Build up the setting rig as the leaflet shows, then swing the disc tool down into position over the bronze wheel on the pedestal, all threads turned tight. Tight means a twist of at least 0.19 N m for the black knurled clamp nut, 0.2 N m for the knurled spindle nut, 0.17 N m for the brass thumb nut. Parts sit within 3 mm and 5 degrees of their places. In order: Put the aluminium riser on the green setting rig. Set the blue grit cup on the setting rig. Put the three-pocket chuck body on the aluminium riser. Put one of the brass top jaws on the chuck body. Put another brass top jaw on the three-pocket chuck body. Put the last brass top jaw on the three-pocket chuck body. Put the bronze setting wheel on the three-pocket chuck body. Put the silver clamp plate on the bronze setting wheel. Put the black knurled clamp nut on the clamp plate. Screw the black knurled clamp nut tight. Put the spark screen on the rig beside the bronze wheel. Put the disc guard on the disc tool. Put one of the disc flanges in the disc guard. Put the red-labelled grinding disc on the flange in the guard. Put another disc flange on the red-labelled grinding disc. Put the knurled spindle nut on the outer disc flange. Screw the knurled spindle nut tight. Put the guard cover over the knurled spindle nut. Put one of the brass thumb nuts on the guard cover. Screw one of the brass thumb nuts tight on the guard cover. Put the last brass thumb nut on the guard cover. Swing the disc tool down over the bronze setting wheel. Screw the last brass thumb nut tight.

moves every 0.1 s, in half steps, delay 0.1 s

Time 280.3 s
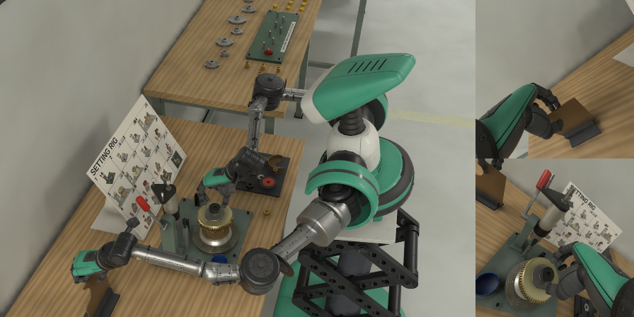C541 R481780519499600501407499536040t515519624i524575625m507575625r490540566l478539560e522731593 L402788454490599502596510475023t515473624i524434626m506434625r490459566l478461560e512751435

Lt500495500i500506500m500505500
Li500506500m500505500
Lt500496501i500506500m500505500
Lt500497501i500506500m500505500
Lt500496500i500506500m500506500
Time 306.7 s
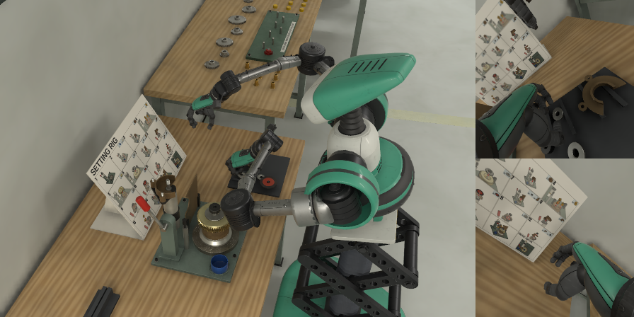C541 R466787621500600501404500526040t515519624i524575625m507575625r490540566l478539560e564739657 L502821589500600499597499475022t516479606i517427608m506456574r490460566l478461559e501770501

L500514500
hold
L500500500
Lt501495500i501506500
Lt501489500i501511500
Lt501489500i501512500
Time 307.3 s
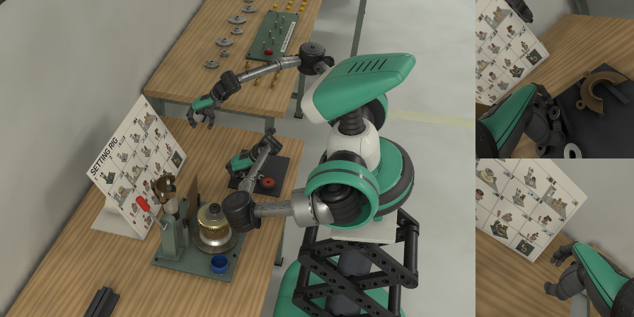C541 R466787621500600501404500526040t515519624i524575625m507575625r490540566l478539560e564739657 L502823589500600500597500475015t517475606i517432608m506456574r490460566l478461559e502771501

Li500505500
Lt500504499i501502498
Lt500501498i501504497m500500497r500500498l501500498
Li501505497r500500497
Lt500496499i500505499m500500497l501500497
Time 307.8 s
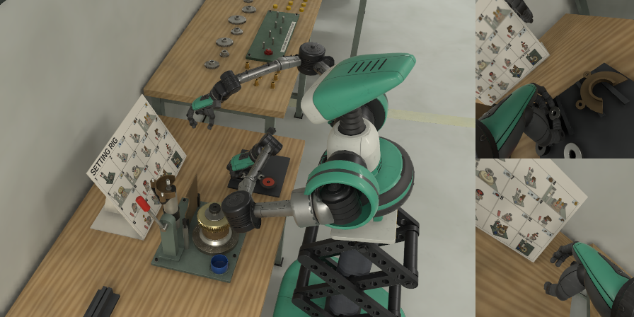C541 R466787621500600501404500526040t515519624i524575625m507575625r490540566l478539560e564739657 L502823589500600500597499475014t517475606i518436607m506456572r490460564l479461558e502771501

L500494500t500495499m500500497r500500497
L500488500i501505499m500500497r500500497l500500498
L500478500m500500497l500500498
L500470500i501506497m500500497r500500497l500500498
L502472499
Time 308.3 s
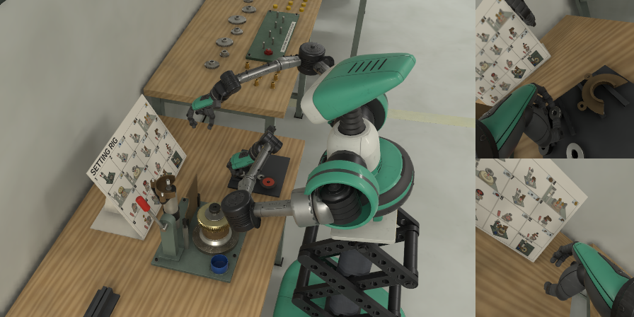C541 R466787621500600501404500526040t515519624i524575625m507575625r490540566l478539560e564739657 L502820589500600500597500475012t517473607i518435609m506456568r490460561l479460555e502770501

Lm500500497r500499497l500499498
hold
Lm500500497l500499498
Lm500499498r499499499
L499494498
L491466489500502500500e489480488
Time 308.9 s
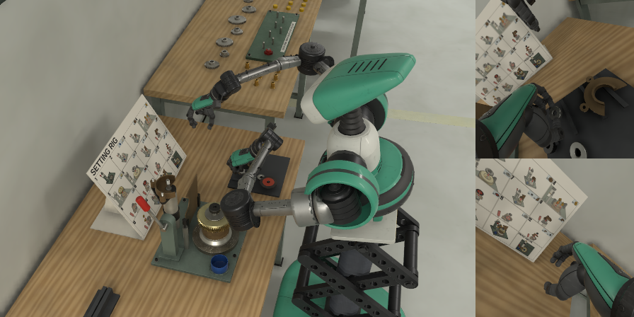C541 R466787621500600501404500526040t515519624i524575625m507575625r490540566l478539560e564739657 L502818589500600500597499475013t517473607i517435608m506456563r490459557l478459552e501769501

L483436475500506500500r500499499l500499499e480466472
L471416457500510500500e475458448
L462414441500514500500e476460429
L453416430500514500500e479460415
L450420425500514500500e486462411
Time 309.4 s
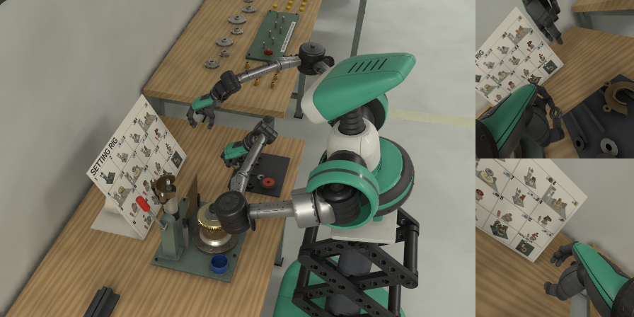C541 R466787621500600501404500526040t515519624i524575625m507575625r490540566l478539560e564739657 L496801579500600500595500468013t517473607i517435608m506455563r490458556l478458551e497762491

L449422423500514500500e495462406
L449424423498512501500
L448426421497512499500
L447428420499512498500
L446428421500512500500
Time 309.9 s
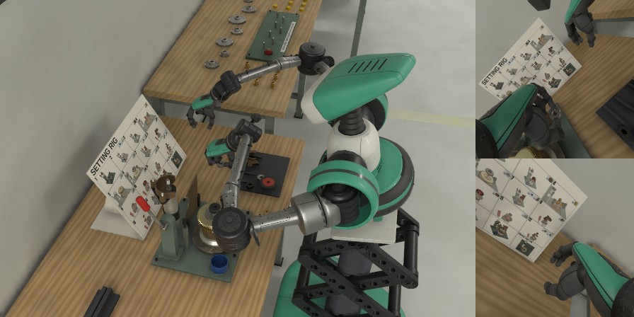C541 R466787621500600501404500526040t515519624i524575625m507575625r490540566l478539560e564739657 L481780557500600500590500456013t517473607i517435608m506455563r490458556l478458551e497751464

L446430421500512500500
L445430419500514500500e529468426
L446432418500514500500
L446432418500512500500
L444434417499512498500
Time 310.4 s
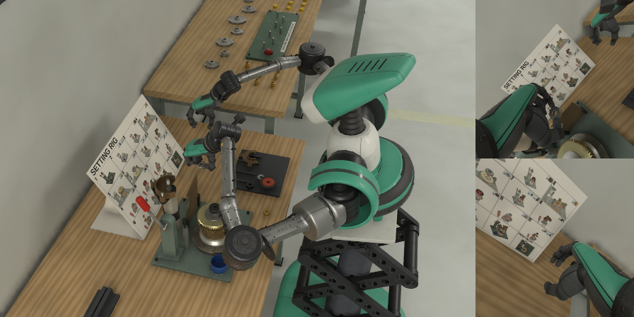C541 R466787621500600501404500526040t515519624i524575625m507575625r490540566l478539560e564739657 L469764539499600500585500447013t517473607i517435608m506455563r490458556l478458551e502745448

L444434417500514500500
L444434417500514500500
L447438420500514500500
L449442423500512500500
L455454433498512501500
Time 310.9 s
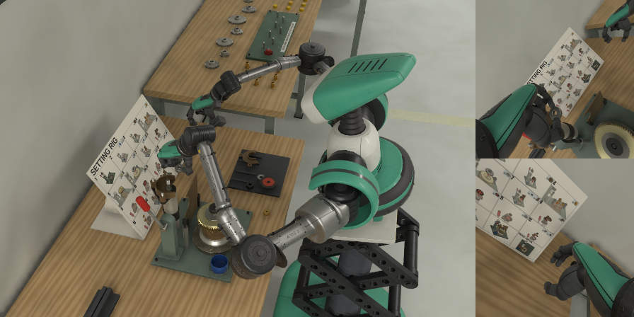C541 R466787621500600501404500526040t515519624i524575625m507575625r490540566l478539560e564739657 L455748518500600500578500437013t517473607i517435608m506455563r490458556l478458551e509741438

L462466446498510501500
L479482468e507490492
L493492488500502500500
hold
hold
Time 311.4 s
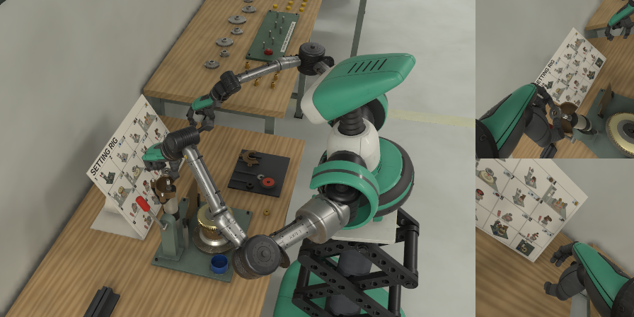C541 R466787621500600501404500526040t515519624i524575625m507575625r490540566l478539560e564739657 L449742509500600500574500433013t517473607i517435608m506455563r490458556l478458551e510739436

hold
hold
L500516500
L500532500
L500532500
L500520500
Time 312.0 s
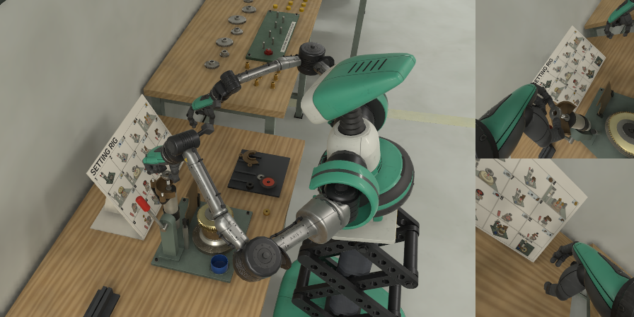C541 R466787621500600501404500526040t515519624i524575625m507575625r490540566l478539560e564739657 L449746509500600500574500433013t517473607i517435608m506455563r490458556l478458551e511740436

hold
L500502500
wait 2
L500502500
L500504500502502499500
L500508500
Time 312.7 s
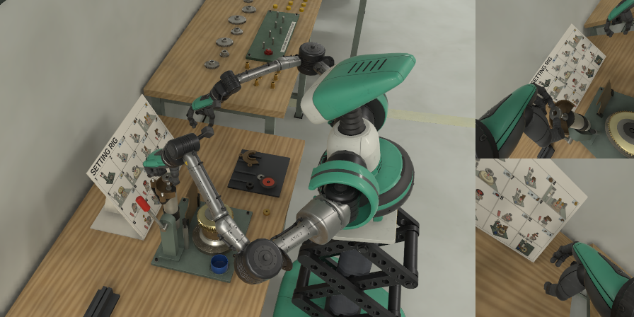C541 R466787621500600501404500526040t515519624i524575625m507575625r490540566l478539560e564739657 L449748509500600500574500433013t517473607i517435608m506455563r490458556l478458551e512741435

L499510498
L500512500
L500510500
hold
hold
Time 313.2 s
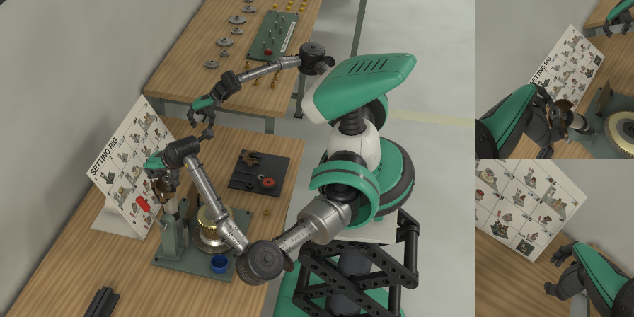C541 R466787621500600501404500526040t515519624i524575625m507575625r490540566l478539560e564739657 L449750508500600500574500432013t517473607i517435608m506455563r490458556l478458551e512742434

hold
L498506501i501505498r500499500
L498514501
L498518501
L498518501
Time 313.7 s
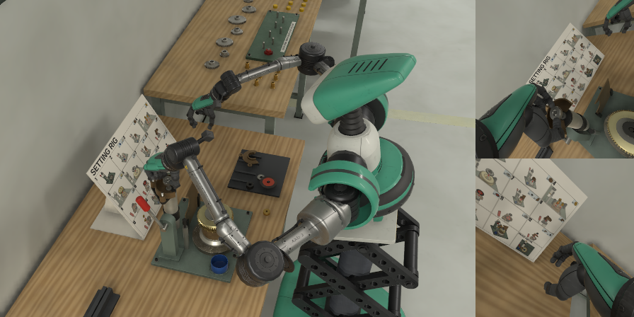C541 R466787621500600501404500526040t515519624i524575625m507575625r490540566l478539560e564739657 L449751509500600500574500432013t517473607i518435608m506455563r490457556l478458551e513742434

L498514501
L498508501
hold
hold
Lt500498499i500503500
Lt500499500i500501500
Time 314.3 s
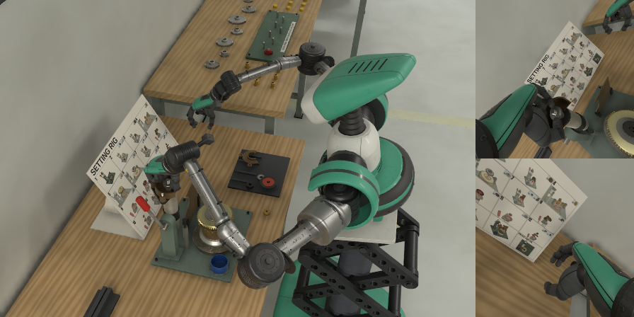C541 R466787621500600501404500526040t515519624i524575625m507575625r490540566l478539560e564739657 L449753509500600500574500432013t517473607i518435608m506455563r490457556l478458551e513743433

Lt500501500i500499500
Lt499502500i500498500
Lt499503499i500497499
Lt499504500i499495500m500501504r500501502l500501501
Lt500502500m500500506r500500504l501502505
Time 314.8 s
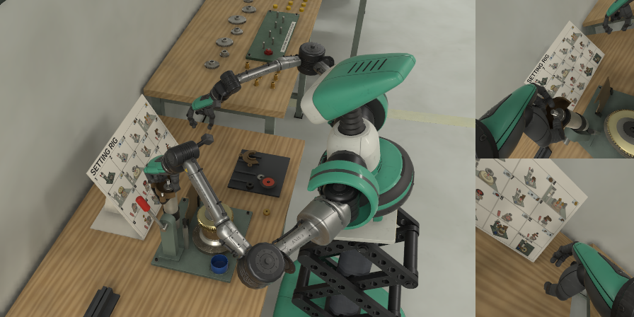C541 R466787621500600501404500526040t515519624i524575625m507575625r490540566l478539560e564739657 L449754509500600500574500432017t517476607i517433608m506455563r490457556l478458551e513743433

Lm500500506r500501505l500501504
Li500499499m500500506r500501503l500500504
Lm500501505r500503504l500501504
L500496500m500501504l501501504
L500486500r500501503l501501503
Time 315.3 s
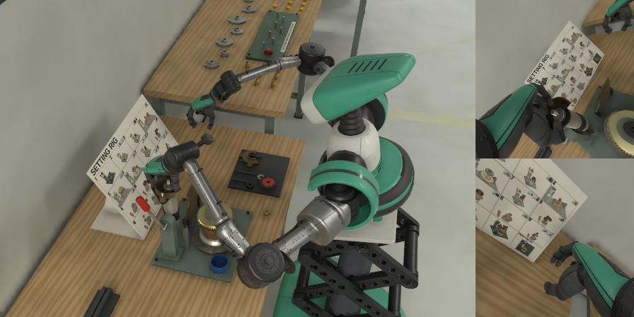C541 R466787621500600501404500526040t515519624i524575625m507575625r490540566l478539560e564739657 L449754509500600500574500432019t517477607i517429607m506456573r490460563l478460557e513743433

L502476499r500500502
L502468499
L500472500r500500502
L500482500
hold
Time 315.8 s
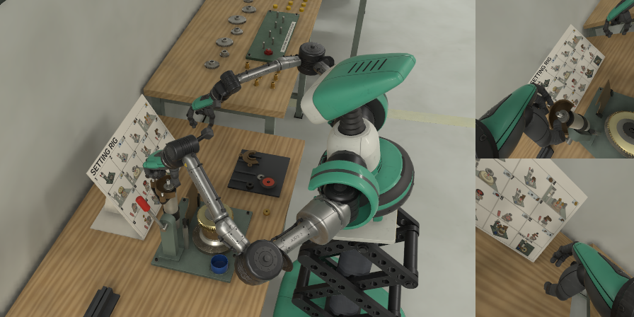C541 R466787621500600501404500526040t515519624i524575625m507575625r490540566l478539560e564739657 L449748509500600500574500432019t517477607i517429607m506457574r490460565l479461559e512741435

hold
hold
Li500499502m500500501
Lt501505508i500492511m500499512
Lt502517516i501479517m499489532
Lt499528516i504471514m499461547
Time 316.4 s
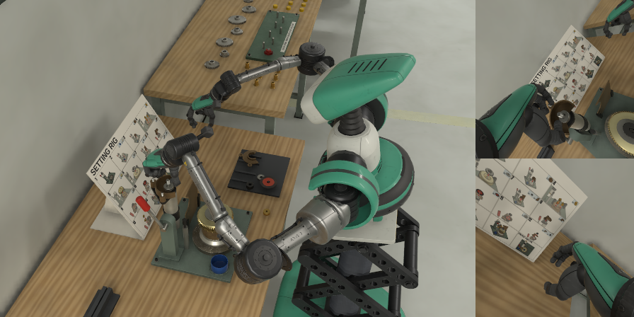C541 R466787621500600501404500526040t515519624i524575625m507575625r490540566l478539560e564739657 L449748509500600500574500432030t518483615i516419619m506456588r490460566l479461559e511741435

Lt500528508i505478506m501441537
Lt498519501i505488500m501456518
Lt498508498i504496499m501474502
Lt498503499m500489499
hold
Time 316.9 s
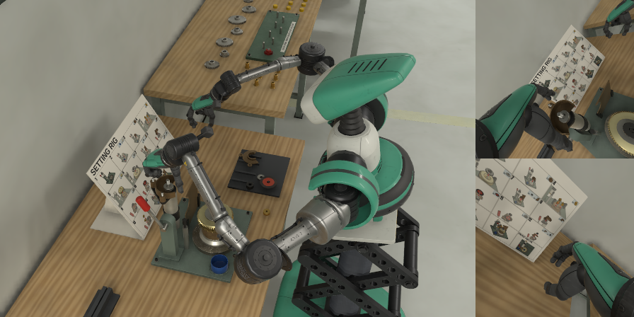C541 R466787621500600501404500526040t515519624i524575625m507575625r490540566l478539560e564739657 L449748509500600500574500432096t516511623i523396625m506399625r490460566l479461559e511741435

hold
Lm500499500
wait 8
L523492519t500495501i500501500m500502500
L547488542500504500500t500490501i500507501m500507500
L572510565498506501500i500512501m500513500
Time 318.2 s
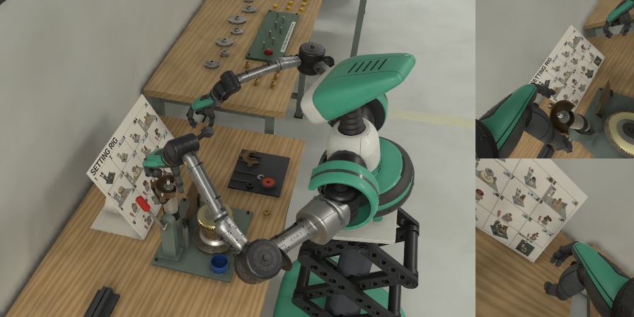C541 R466787621500600501404500526040t515519624i524575625m507575625r490540566l478539560e564739657 L450747510500600500574500432096t515511623i524395625m506394625r490460566l479461559e511741435

L585540576498506501500t500493500i500508500m500512500
L591564579500506500500t500494500i500504500m500506500e498512504
L591570579t500496500m500501500
L590572578502504499500t500492500i500504500m500503500r500499498l500500499
L588574579501506497500t499499500i500503500m500502500r500499500l500500501
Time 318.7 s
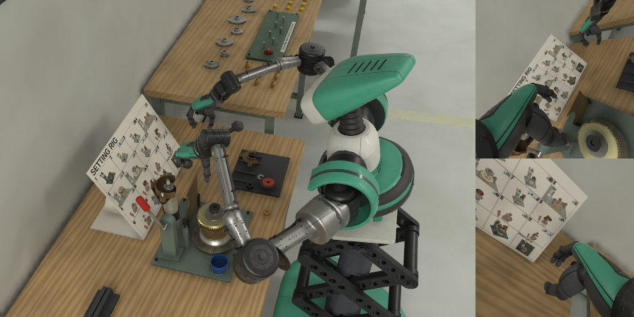C541 R466787621500600501404500526040t515519624i524575625m507575625r490540566l478539560e564739657 L470757528499600500571500429077t516499624i524406625m506407625r490460566l479461559e510743437

L587576577499506498500
R500500500 L585578576500504500500r500500501l500500501
L585580576500504500500t500501500
L586582575500506500500e471536567
L585582573e474538575
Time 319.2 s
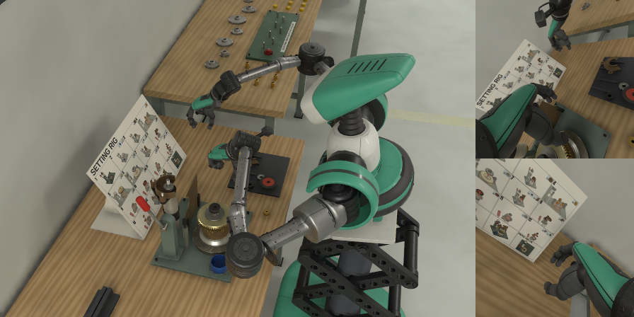C541 R466787621500600501404500526040t515519624i524575625m507575625r490540566l478539560e564739657 L492777548500600499568500426073t515497624i524409625m506409625r490459566l479461560e503751448

L584580574500504500500e478542582
L584582574502504499500e484550590
L581580574500506500500
L577578567500506500500
L570572562
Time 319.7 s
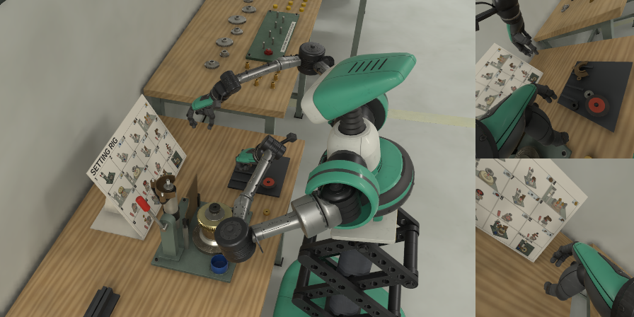C541 R466787621500600501404500526040t515519624i524575625m507575625r490540566l478539560e564739657 L515800569500600499564499423073t515497624i524409625m506409625r490459566l479461560e498765474

L558564550503504501500
L545552539
L525530520
L509510508500500500500
hold
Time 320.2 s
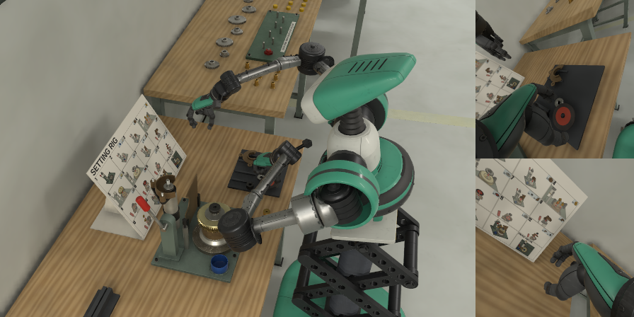C541 R466787621500600501404500526040t515519624i524575625m507575625r490540566l478539560e564739657 L526812579500600500562500422073t515497624i524409625m506409625r490459566l479461560e500772484

hold
hold
hold
L501514497500502500500
L502526496e501504493
L501532497
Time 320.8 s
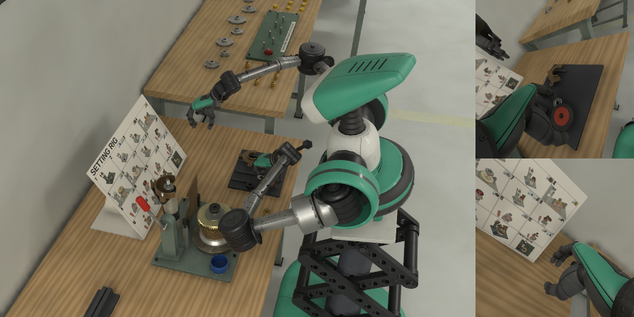C541 R466787621500600501404500526040t515519624i524575625m507575625r490540566l478539560e564739657 L526815579500600499562500421073t515497624i524409625m506409625r490459566l479461560e501773484

L500526500
L500520500
L501522497500500500500m501498501
hold
L501520497i500499500
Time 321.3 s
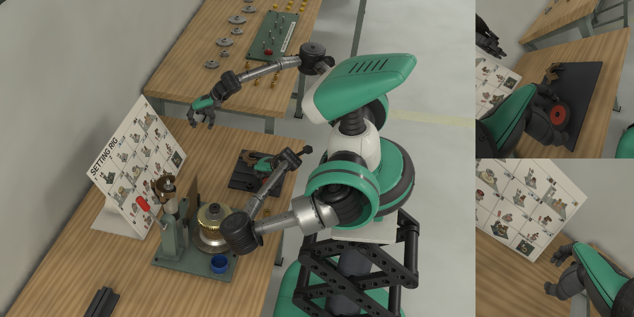C541 R466787621500600501404500526040t515519624i524575625m507575625r490540566l478539560e564739657 L526817579498600502562503421073t515497624i524409625m506410624r490459566l479461560e501774483

hold
Li500499500m501497502
hold
L501514497
L501508497m501496502
L500504500
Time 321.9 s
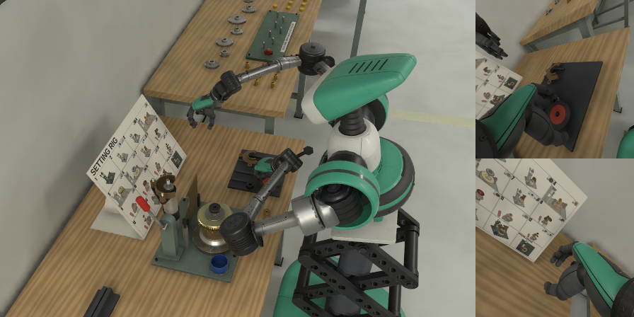C541 R466787621500600501404500526040t515519624i524575625m507575625r490540566l478539560e564739657 L526817579497600503562504421073t515497624i524409625m506409624r490459566l479461560e501774483

L500504500m501496502
Lt500493500i500506500m500505501
Lt500488500i500512500m500511500
Lt500487500i500512500m500512500
Lt500495500i500505500m500512500
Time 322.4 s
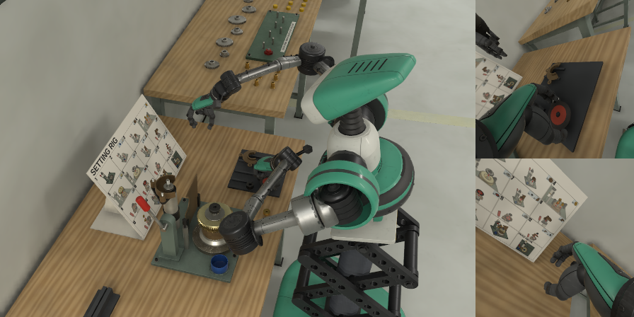C541 R466787621500600501404500526040t515519624i524575625m507575625r490540566l478539560e564739657 L526817579498600501562502421058t515489624i524417625m507415625r490459566l479461560e501774483

Lt500499500i500501500m500499500
Lt501494500i499503500m500498500r500500498l500500498
Lt501490500i499504500m500499500r500500497l501500497
hold
Li500506500m500502500r500500497l501499497
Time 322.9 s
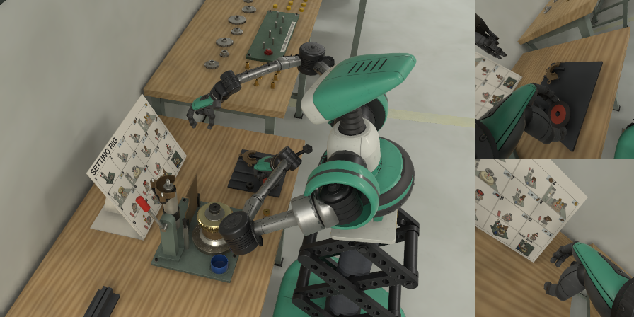C541 R466787621500600501404500526040t515519624i524575625m507575625r490540566l478539560e564739657 L526817579499600501562502421056t515488624i524417625m507416625r490460564l479461558e501774483

Lm500503500r500500497
L502502499l500500498
L502496499r500500497l500500498
L502486499i499508500l500500498
L500472500
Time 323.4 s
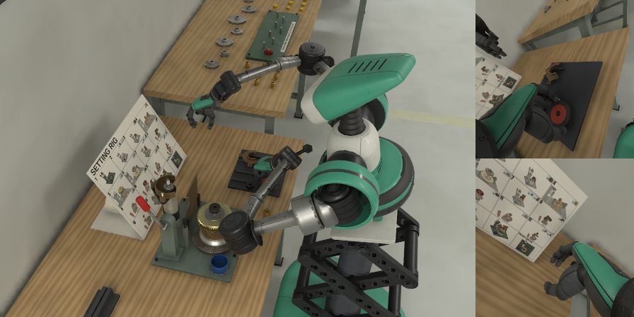C541 R466787621500600501404500526040t515519624i524575625m507575625r490540566l478539560e564739657 L526816578499600500562501421053t515487625i524420626m507418625r491460560l479460554e501773484

L500472500t500493499m500503500r499499498l500499498
L500484500t500493499i500504500m500505500
Lt499503500i501499500r500500503l500501503
Ll500501504
hold
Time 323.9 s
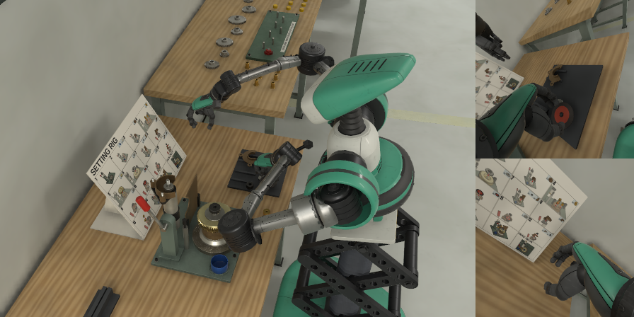C541 R466787621500600501404500526040t515519624i524575625m507575625r490540566l478539560e564739657 L526812578500600500562500421041t515480624i524425625m506423625r490459560l479460554e500772484

Lt500502500i500499500r500500502l500500502
Lt500504500i500496500m500496500r500500502l500500502
Lt500509500i500491500m500490500
Lt500514500i500486500m500486500r500500502l500500502
Lr500500502
Lr500500502
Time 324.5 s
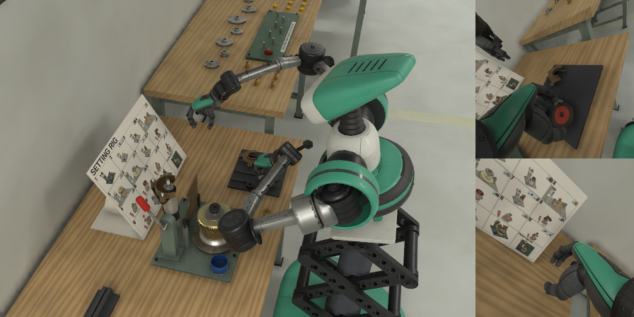C541 R466787621500600501404500526040t515519624i524575625m507575625r490540566l478539560e564739657 L526812579500600500562500421062t515491624i524414626m506414625r490460564l478461558e500772484

Ll501500501
hold
hold
L499514503
L499526503
L499530503
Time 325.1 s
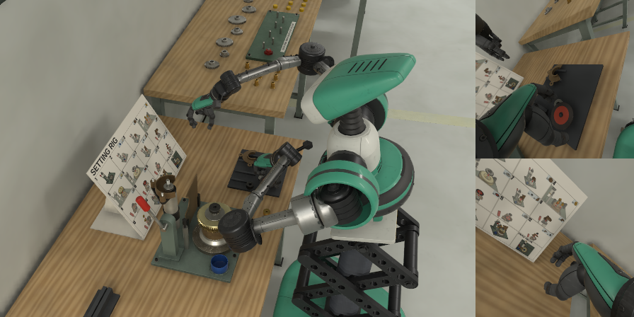C541 R466787621500600501404500526040t515519624i524575625m507575625r490540566l478539560e564739657 L526815579500600500562500421074t515498624i524409625m507409625r490460566l479461560e501773484

L500526500
L500522500
L501520497m500499501
L501520497m500499502
hold
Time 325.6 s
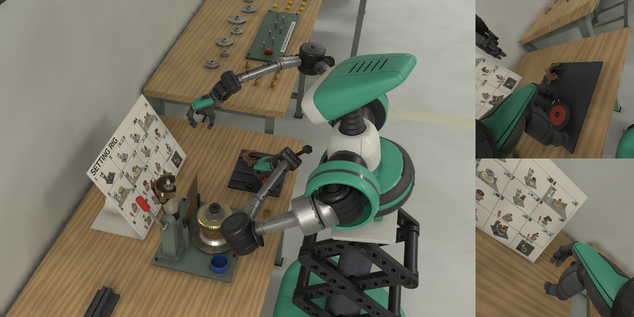C541 R466787621500600501404500526040t515519624i524575625m507575625r490540566l478539560e564739657 L526818579498600502562503421074t515498624i524409625m506409623r490460566l479461560e502775483

Lm500498503
hold
Li499500500
L501514497m500497504
L501506497
L501504497
Lm500497502
